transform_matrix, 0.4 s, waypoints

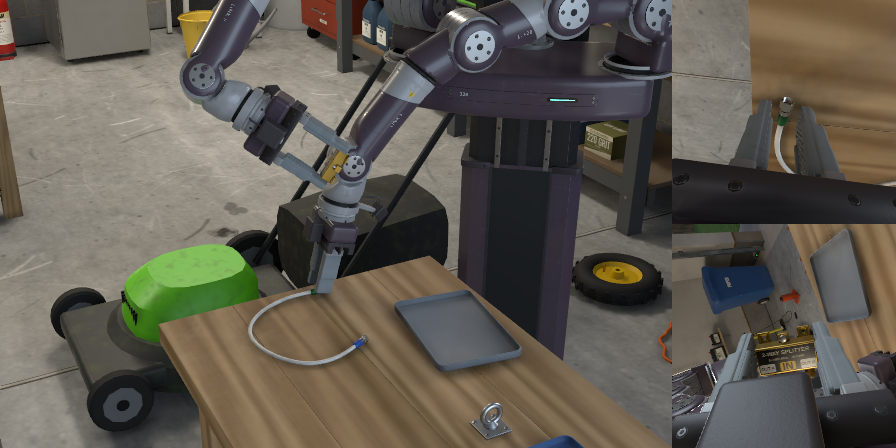R 467 -257 291, -3 85 -53, 17 -52 -84, 54. L 354 -309 23, 15 -20 -97, 82 58 0, 25. Camera 1724 68 818, -87 -22 -43, -24 97 -2
right matrix: 0.986 0.165 -0.033 0.467 0.115 -0.521 0.846 -0.257 0.123 -0.838 -0.532 0.291; gripper: 0.054
left matrix: -0.559 0.815 0.150 0.354 0.789 0.579 -0.203 -0.309 -0.253 0.005 -0.968 0.023; gripper: 0.025

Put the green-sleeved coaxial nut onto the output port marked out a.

right matrix: 0.985 0.167 -0.032 0.467 0.116 -0.523 0.844 -0.257 0.124 -0.836 -0.535 0.291; gripper: 0.044
left matrix: -0.559 0.815 0.152 0.354 0.788 0.580 -0.207 -0.310 -0.256 0.004 -0.967 0.020
